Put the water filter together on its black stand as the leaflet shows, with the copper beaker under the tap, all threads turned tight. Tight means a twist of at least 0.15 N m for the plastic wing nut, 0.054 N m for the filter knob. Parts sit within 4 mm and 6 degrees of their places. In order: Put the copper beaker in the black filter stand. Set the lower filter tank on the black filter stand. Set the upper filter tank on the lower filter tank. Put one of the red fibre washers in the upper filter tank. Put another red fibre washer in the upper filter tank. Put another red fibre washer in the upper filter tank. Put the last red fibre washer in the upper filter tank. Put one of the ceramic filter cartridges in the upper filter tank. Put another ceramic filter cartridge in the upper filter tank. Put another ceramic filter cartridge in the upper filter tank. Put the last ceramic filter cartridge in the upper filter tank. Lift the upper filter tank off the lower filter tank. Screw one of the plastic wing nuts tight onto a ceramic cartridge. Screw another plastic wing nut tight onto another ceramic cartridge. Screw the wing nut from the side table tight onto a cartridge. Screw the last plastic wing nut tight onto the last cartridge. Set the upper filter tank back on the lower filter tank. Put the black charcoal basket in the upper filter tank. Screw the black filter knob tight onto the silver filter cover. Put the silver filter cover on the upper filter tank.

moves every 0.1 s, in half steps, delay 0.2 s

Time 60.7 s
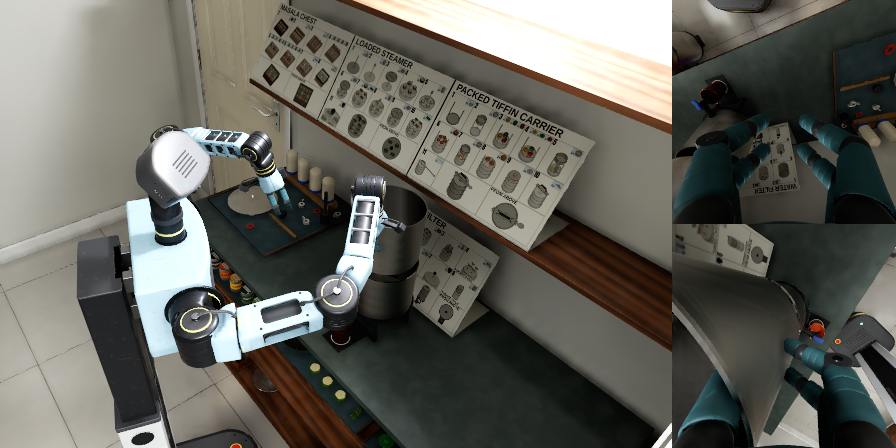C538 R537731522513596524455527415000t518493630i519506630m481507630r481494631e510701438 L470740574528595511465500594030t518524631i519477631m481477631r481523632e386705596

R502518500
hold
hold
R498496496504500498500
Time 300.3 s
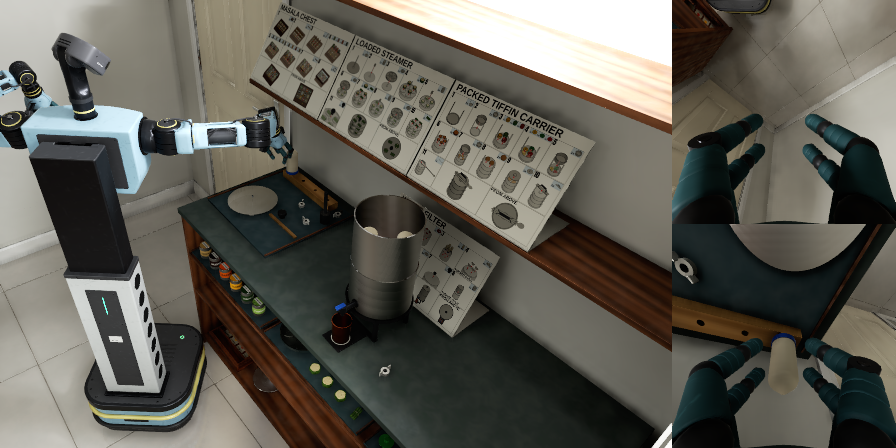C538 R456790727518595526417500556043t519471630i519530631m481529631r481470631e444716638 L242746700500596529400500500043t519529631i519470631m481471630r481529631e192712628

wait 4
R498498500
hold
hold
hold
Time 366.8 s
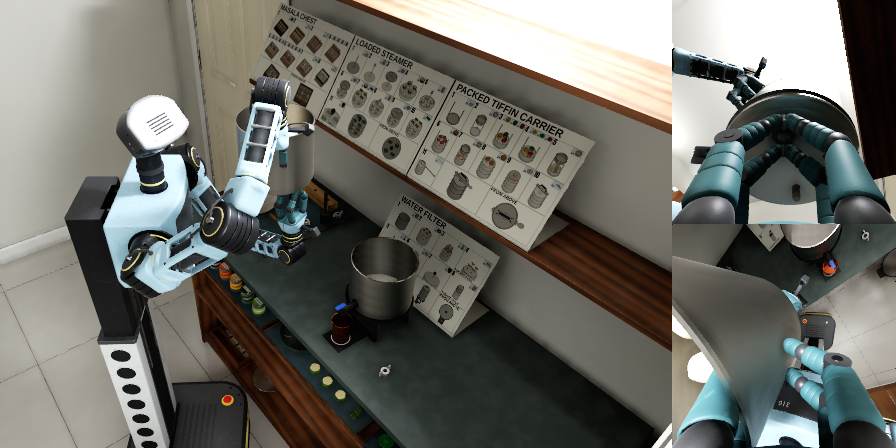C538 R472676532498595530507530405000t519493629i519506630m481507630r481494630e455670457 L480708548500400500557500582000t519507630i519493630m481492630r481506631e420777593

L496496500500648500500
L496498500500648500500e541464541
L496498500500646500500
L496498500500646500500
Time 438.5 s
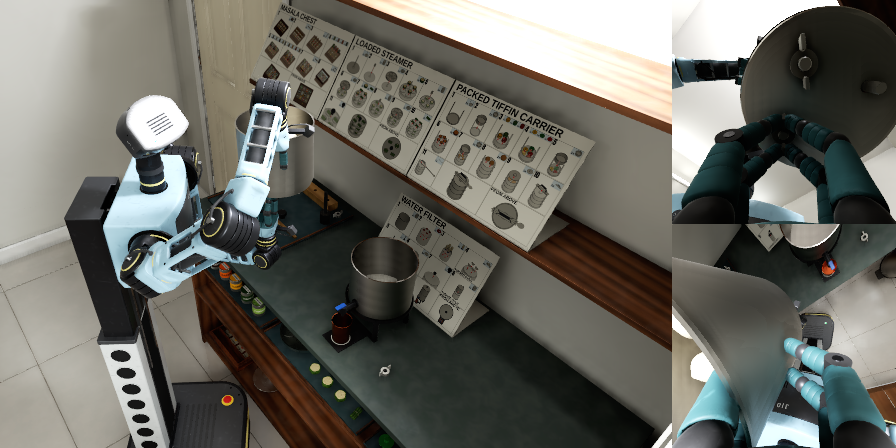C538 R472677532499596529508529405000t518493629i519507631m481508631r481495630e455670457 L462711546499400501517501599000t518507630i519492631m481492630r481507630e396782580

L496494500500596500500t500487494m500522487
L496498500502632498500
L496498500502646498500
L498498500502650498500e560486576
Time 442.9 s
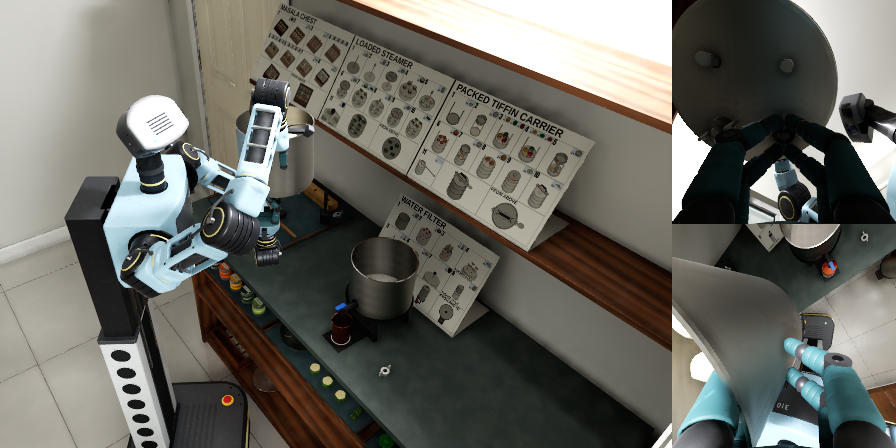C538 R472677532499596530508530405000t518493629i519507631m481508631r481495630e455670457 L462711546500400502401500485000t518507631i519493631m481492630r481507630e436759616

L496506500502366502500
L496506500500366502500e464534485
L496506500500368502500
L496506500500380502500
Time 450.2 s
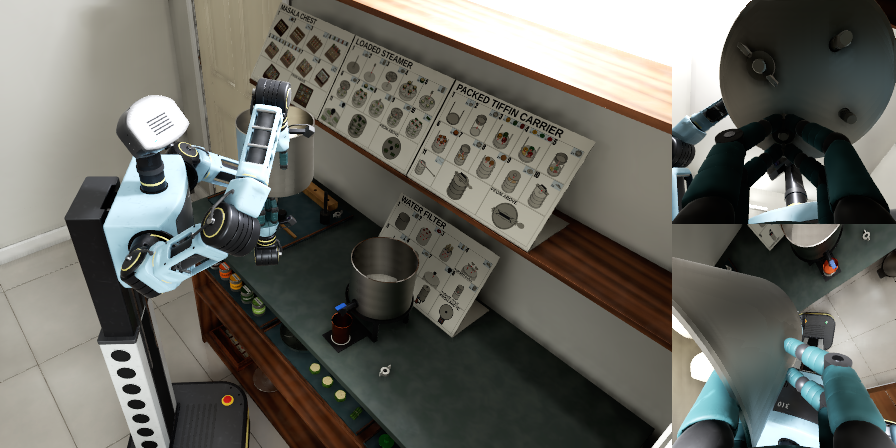C538 R472677532498595530508530405000t518493629i519507631m481508631r481495630e455670457 L462710546500400502459501591000t518507631i519492631m481492630r481507630e444750617

L496504500500410502500
L496504500500410500500
L496504498500410500500e484522498
L496504498500410500500
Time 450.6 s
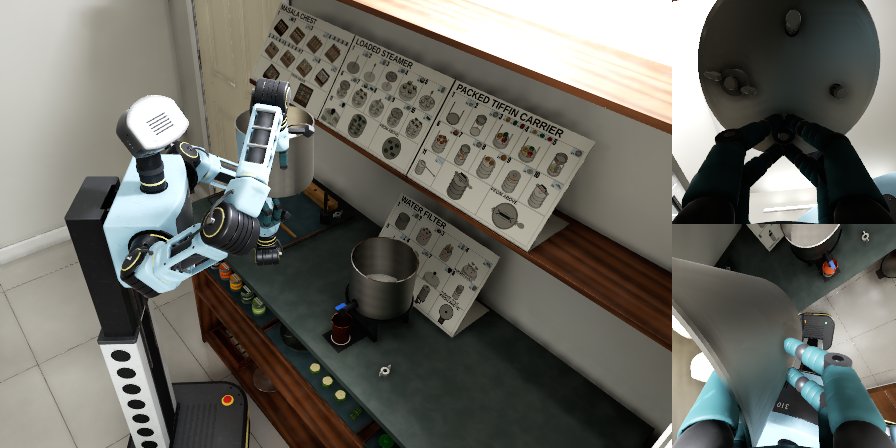C538 R472677532499595530508530405000t518493629i519507631m481508631r481495630e455670457 L462710546500400501422501563000t518507631i519492631m481492630r481507630e442753618

L496504498500410502500
L496504498500410502500
L496504498500410502500
L496504498502410500500e480520495
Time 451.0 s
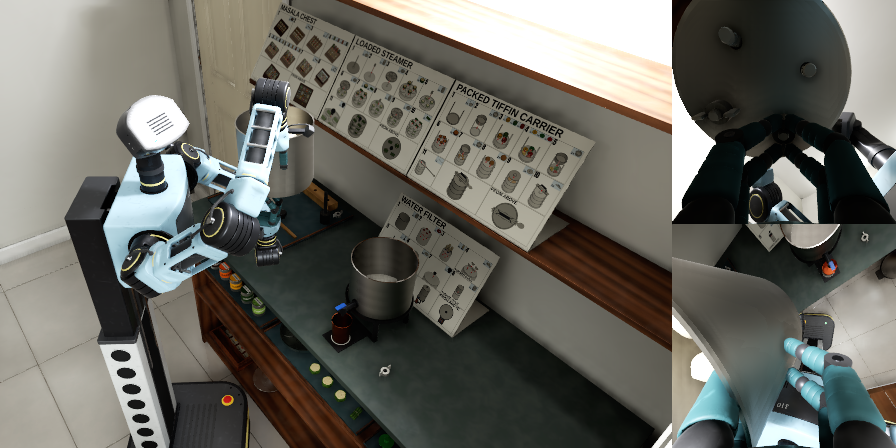C538 R472677532499595530508530405000t518493629i519507631m481508631r481495630e455670457 L462710546499400502401501516000t518507631i519492631m481492630r481507630e439757617

L496504500502410500500
L496504500502410502500
L496504500500410502500
L496504498500410502500
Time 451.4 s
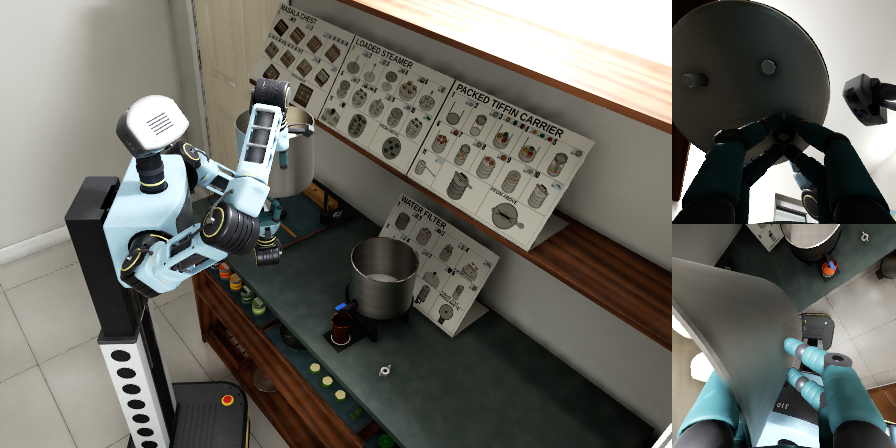C538 R472677532499595530508530405000t518493629i519507631m481508631r481495630e455670457 L461710546499400501406500465000t518507631i519492631m481492630r481507630e435760616

L496504498500410502500e480522491
L496504498502410502500
L498504500502410502500
L498504500502410502500
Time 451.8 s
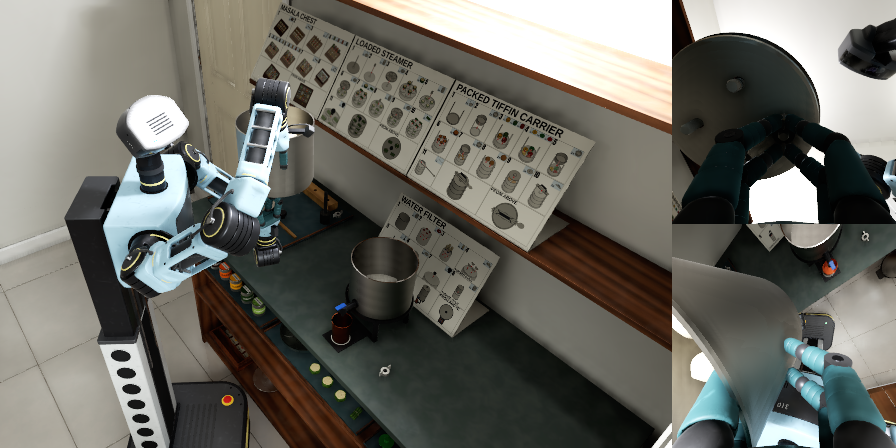C538 R472677532499595530508530405000t518493629i519507631m481508631r481495630e455670457 L461710546500400502436499423000t518507631i519492631m481492630r481507630e431765615

L498504500500410500500
L496504498500410502500
L496504498500410502500
L496504498500410502500
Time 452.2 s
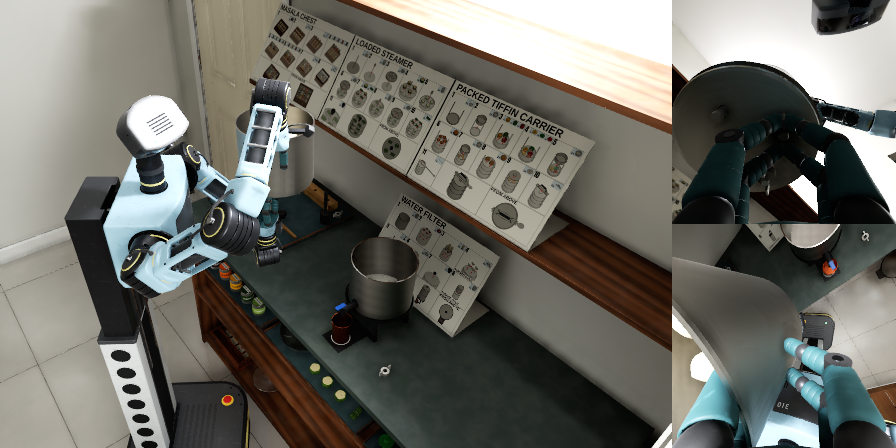C538 R472677532499595530508530405000t518493629i519507631m481508631r481495630e455670457 L462710546499400501482499402000t518507631i519492631m481492630r481507630e427768613

L496504500500410502500e472518485
L496504500500412502500
L496504500500412502500
L496504500500410502500
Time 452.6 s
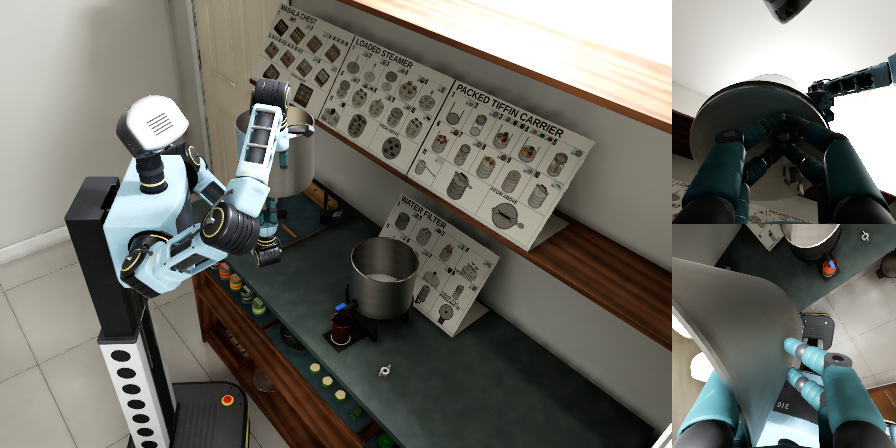C538 R472677532499595530508530405000t518493629i519507631m481508631r481495630e455670457 L461710545499400501533498406000t518507631i519492631m481492630r481507630e423772610

L496504498500410502500
L496504500500410502500
L496504498500410502500
L496504500500410502500
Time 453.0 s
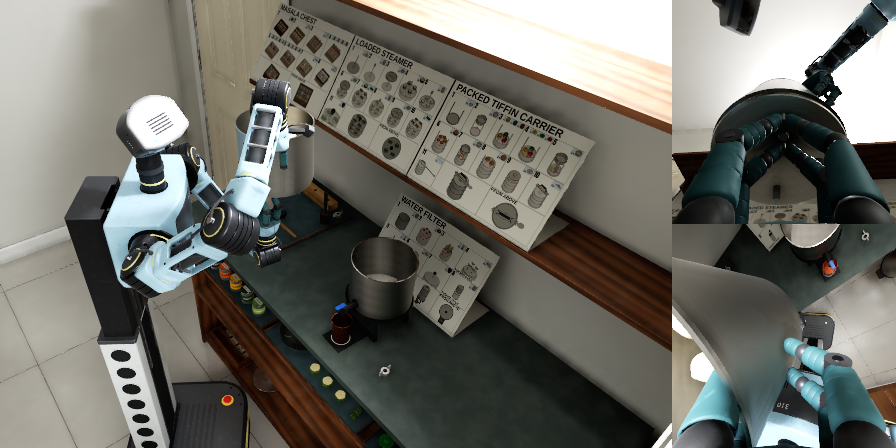C538 R472677532498595530508530405000t518493629i519507631m481508631r481495630e455670457 L461710546499400501575499434000t518507631i519492631m481492630r481507630e418775606

L496504500500410502500e471516471
L498502500500410502500
L496502500500410502500
L496504500500410502500
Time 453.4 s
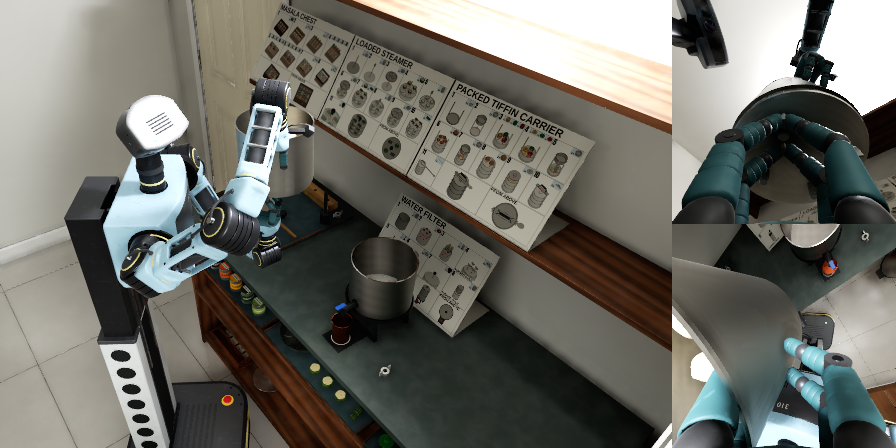C538 R472677532498595530508530405000t518493629i519507631m481508631r481495630e455670457 L461710546499400501598499480000t518507631i519492631m481492630r481507630e412779601

L496504498500410502500
L496504498500410502500
L496504498500410502500
L498504500500410502500
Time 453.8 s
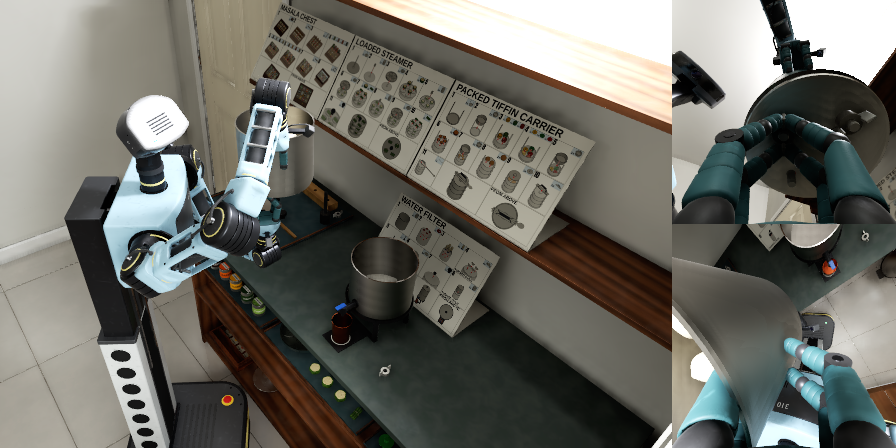C538 R472677532498595530508530405000t518493629i519507631m481508631r481495630e455670457 L461710546500400501595500531000t518507631i519492631m481492630r481507630e406781596

L498504500500410502500e471504461
L498502500500410502500
L496502500500410502500
L496502500500414502500
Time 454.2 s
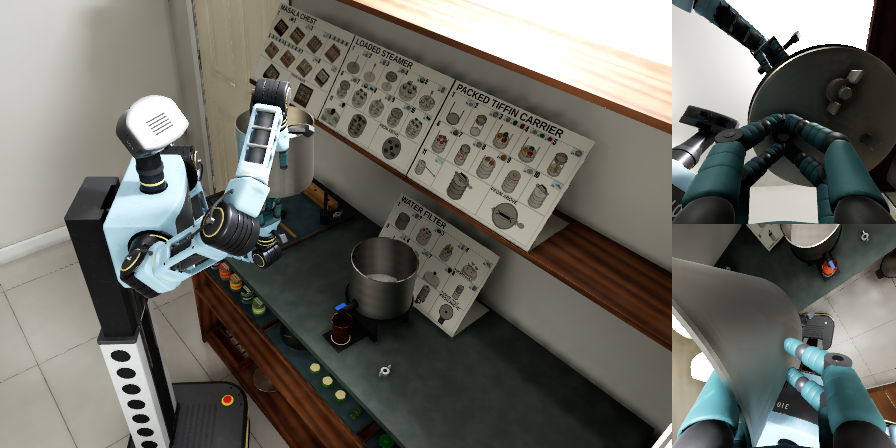C538 R472677532499595530508530405000t518493629i519507631m481508631r481495630e455670457 L462710546500400502567501574000t518507631i519492631m481492630r481507630e401782588

L496504500500438500500
hold
hold
hold
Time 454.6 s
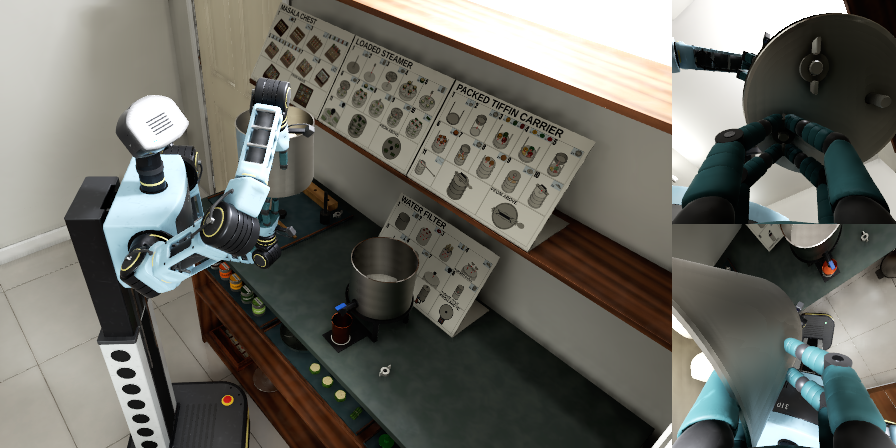C538 R472677532499595530508530405000t518493629i519507631m481508631r481495630e455670457 L461710545500400501526501597000t518507631i519492631m481492630r481507630e396782581

hold
hold
L496496500
L496490500502508500500
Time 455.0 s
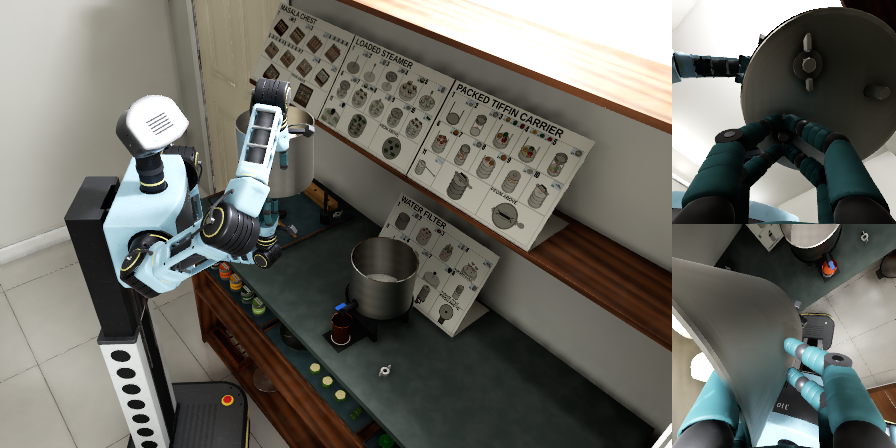C538 R472677532499595530508530405000t518493629i519507631m481508631r481495630e455670457 L462710546499400501521501598000t518507631i519492631m481492630r481507630e396782580

L496490500502548500500
L496494500502594500500
L496498500500630500500
L496498500500646498500e556492576
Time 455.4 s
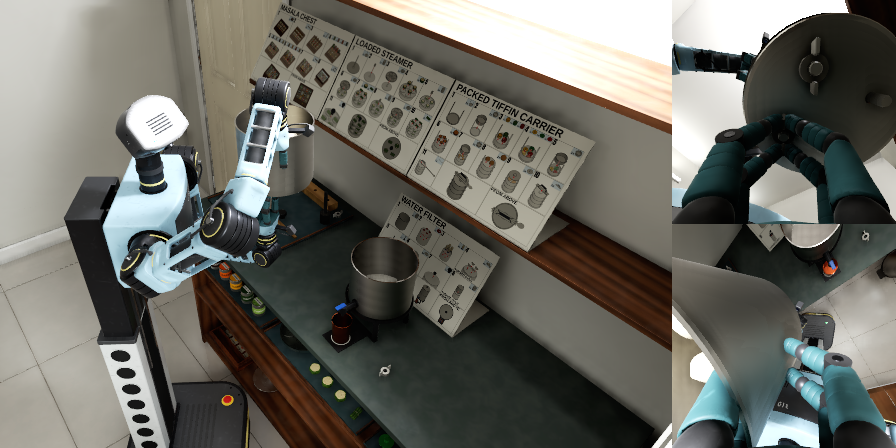C538 R472676532498595530508530405000t518493629i519507631m481508631r481495630e455670457 L461709545499400501534501594000t518507631i519492631m481492630r481507630e397782582

L496498500500650498500
L496498500500650498500
L496498500502648498500
L496498500500648498500
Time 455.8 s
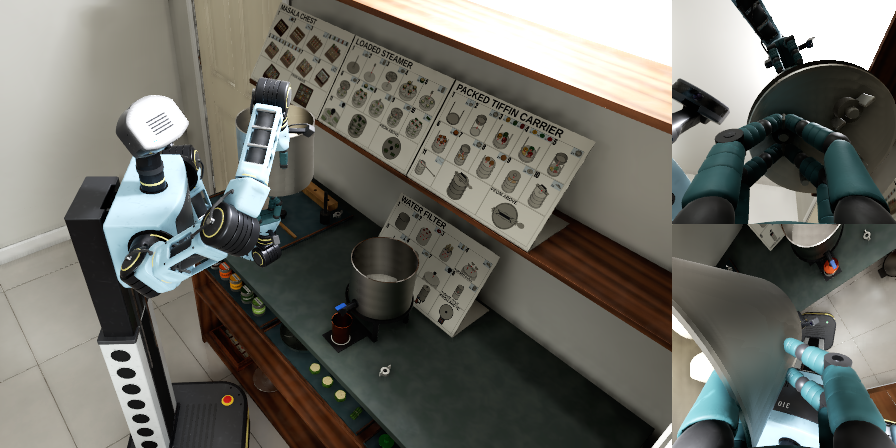C538 R472677532498595531508531405000t518493629i519507631m481508631r481495630e455670457 L462709546500400501593500537000t518507631i519492631m481492630r481507630e405781593

L496498500500648498500e562470556
L496498500500650498500
L496498498500650496500
L496498498500650496500
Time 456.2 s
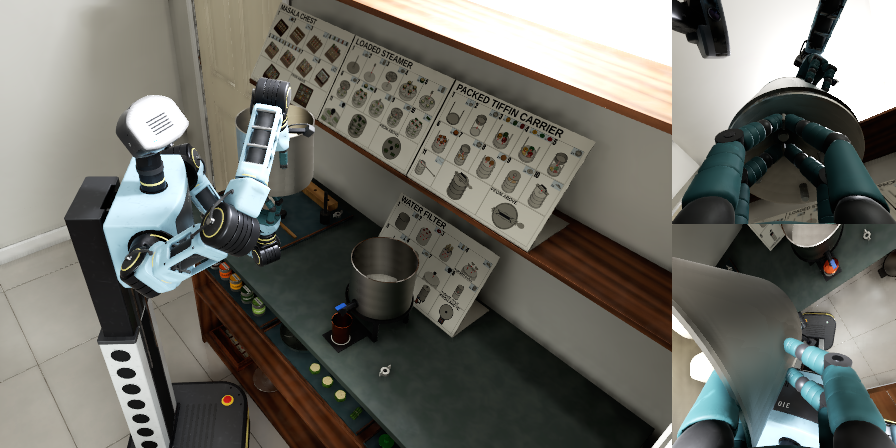C538 R472677532498595531508531405000t518493629i519507631m481508631r481495630e455670457 L461709546500400501588500453000t518507631i519492631m481492630r481507630e414778603

L496498498500648498500
L496498498502648498500
L496498500502648498500e549456527
L496498500500650498500
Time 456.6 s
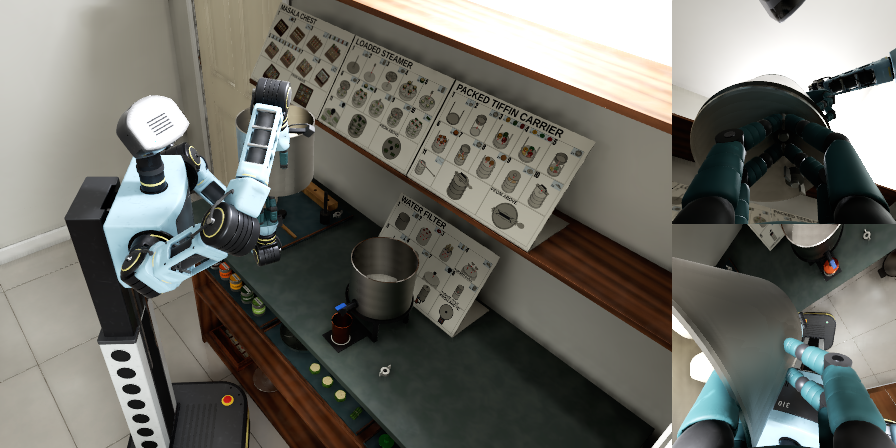C538 R472677532498595531508531405000t518493629i519507631m481508631r481495630e455670457 L462709546500400501520499402000t518507631i519492631m481492630r481507630e423772610

L496498500500650498500
L496498498500650498500
L496498498500648498500e542460511
L496498498500650498500
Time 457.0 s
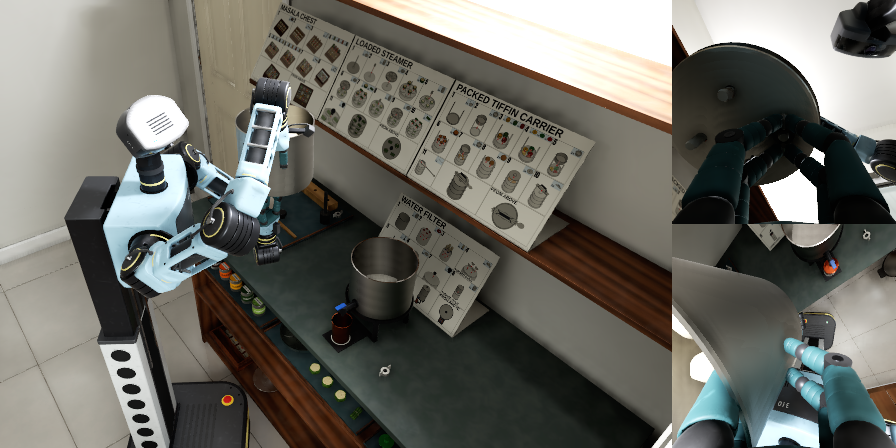C538 R472677532498595531508531405000t518493629i519507631m481508631r481495630e455670457 L462709546500400501438499422000t518507631i519492631m481492630r481507630e431765615

L496498498500650498500
L496498498500650498500
L496498498500648498500e534460505
L496498500500648498500
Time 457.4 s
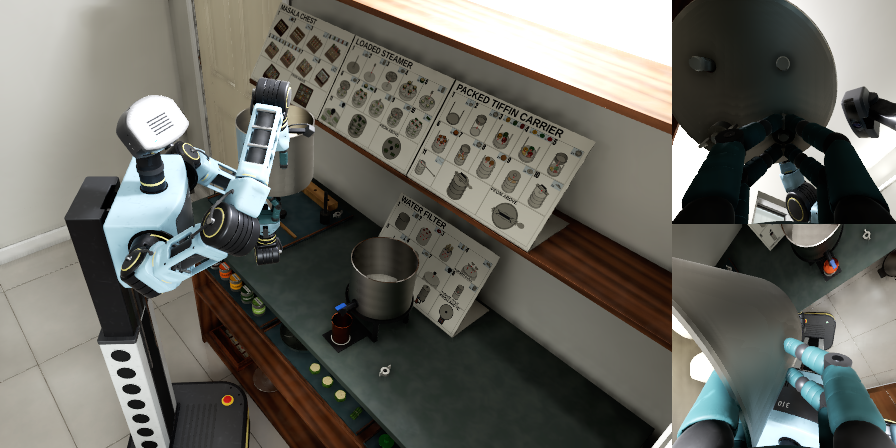C538 R472677532498595531508531405000t518493629i519507631m481508631r481495630e455670457 L462709546500400501400500498000t518507631i519492631m481492630r481507630e437758617

L496498500500650498500
L496498498502642498500
L496498498502602498500
hold
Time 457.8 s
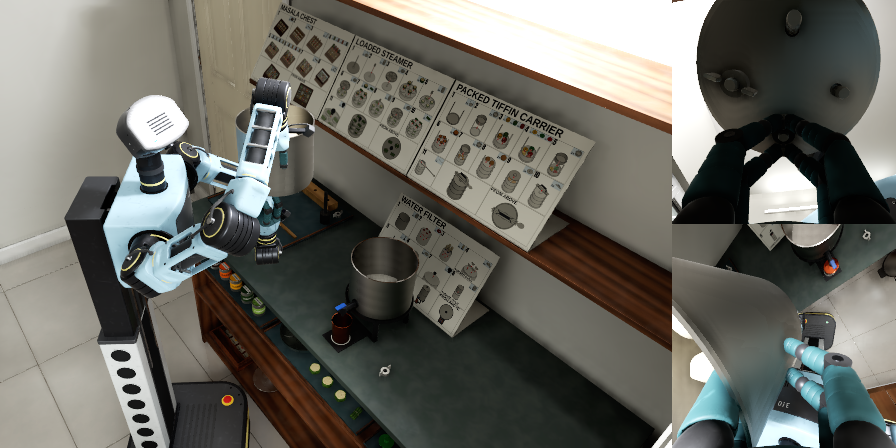C538 R472677532498595531508531405000t518493629i519507631m481508631r481495630e455670457 L462709546500400501434501575000t518507631i519492631m481492630r481507630e442752618

L494498500500518500500
hold
hold
L496498498
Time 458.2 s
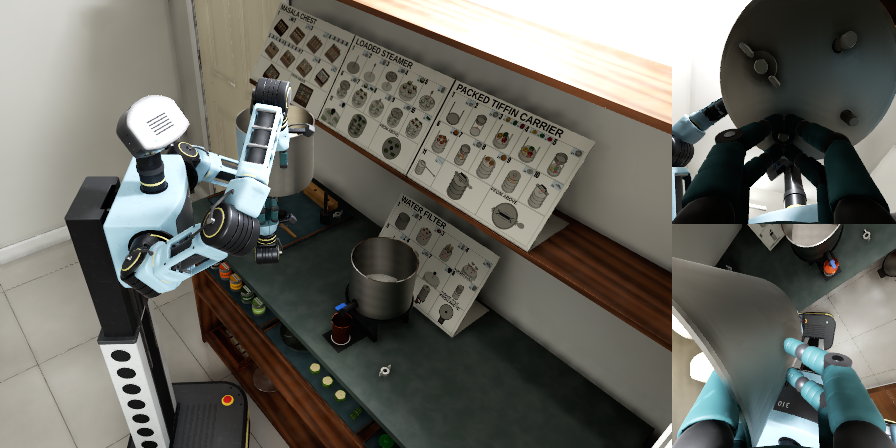C538 R472677532498595531508531405000t518493629i519507631m481508631r481495630e455670457 L462709546500400501463501593000t518507631i519492631m481492630r481507630e444749618

L496502498e504496498
L496510498e504498496
L496512498500484500500
L496510498500458500500
L496506500500432500500
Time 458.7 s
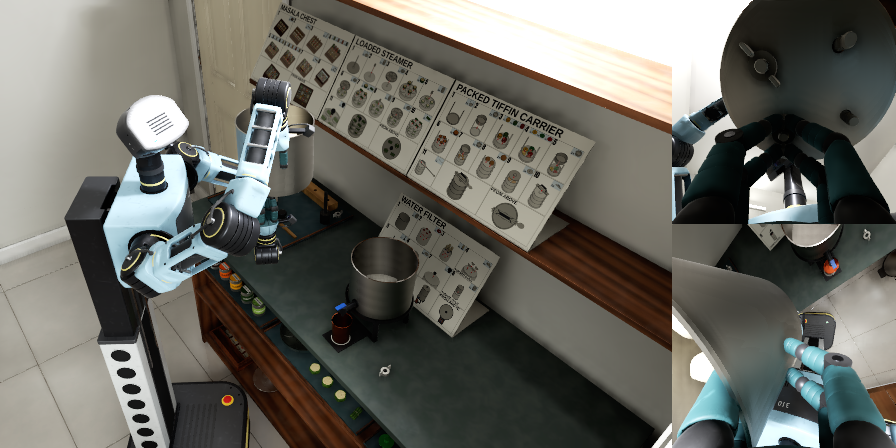C538 R472677532498595530508531405000t518493629i519507631m481508631r481495630e455670457 L462709546500400501463501593000t518507631i519492631m481492630r481507630e445749618

L496504500500418500500
L496504500500412500500
L496504500500410500500e484522498
L496504498500410502500
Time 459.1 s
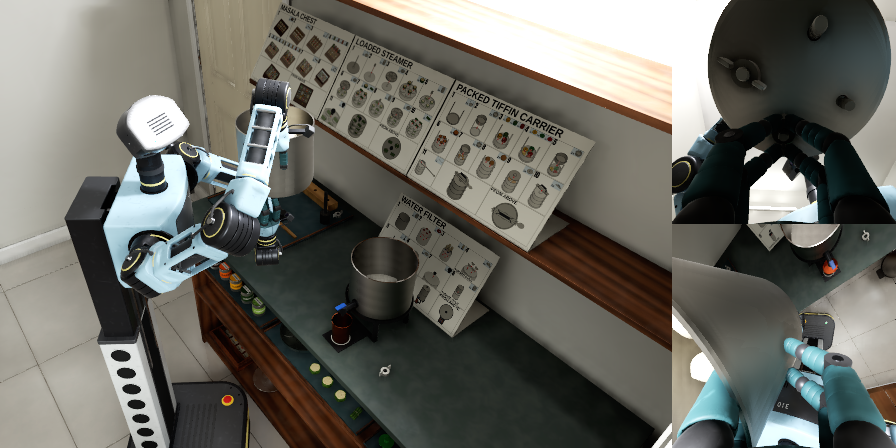C538 R472677532498595530508530405000t518493629i519507631m481508631r481495630e455670457 L462710546500400501436501577000t518507631i519492631m481492630r481507630e443751618

L496504498500410502500
L496504500500412502500
L496504500502410500500
L494504500502410500500e482520497
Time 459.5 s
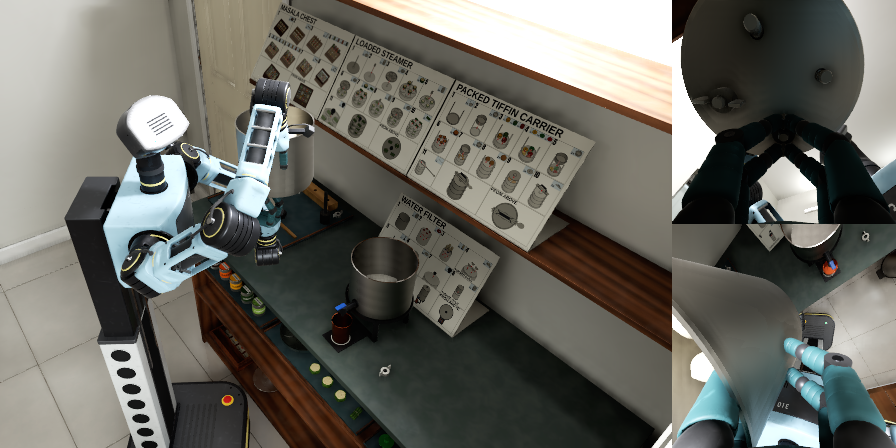C538 R472677532499595530508530405000t518493629i519507631m481508631r481495630e455670457 L462710546500400502407501536000t518507631i519492631m481492630r481507630e440755617

L496504500500410500500
L496504500500412500500
L496504498500412502500
L496506498500410502500
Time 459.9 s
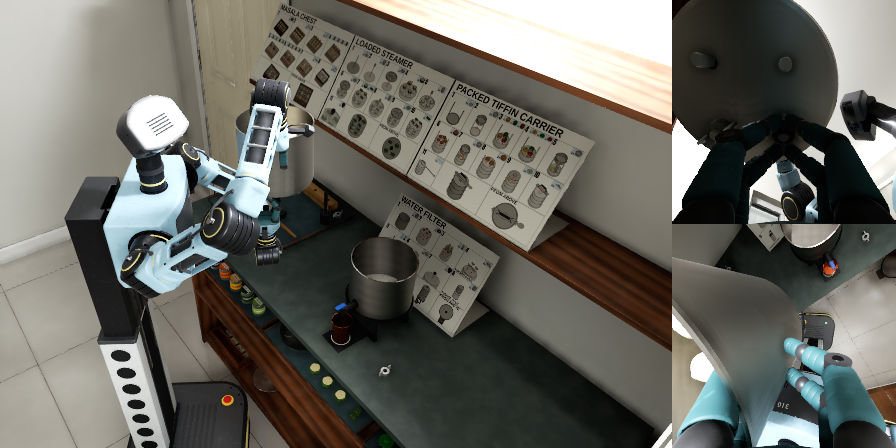C538 R472677532499595530508530405000t518493629i519507631m481508631r481495630e455670457 L461710546500400501401500485000t518507631i519492631m481492630r481507630e437759617

L496504500500410502500
L496504500502410502500e478520493
L496504500502410502500
L496504498502410500500
